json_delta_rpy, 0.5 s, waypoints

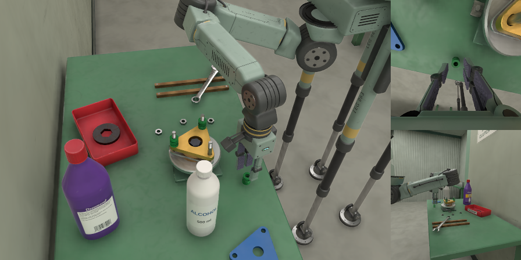R 526 261 58, 0 0 -100, 13 -99 0, 33. Base. Camera 847 765 816, -22 -64 -73, -95 31 2

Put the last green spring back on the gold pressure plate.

{"arm": {"position": {"x": 0.6, "y": 0.1, "z": -30.2}, "rotation": {"roll": 0.1, "pitch": 0.0, "yaw": 0.0}}, "base": {"forward": -0.1, "left": 0.0, "turn_left": 0.0}}
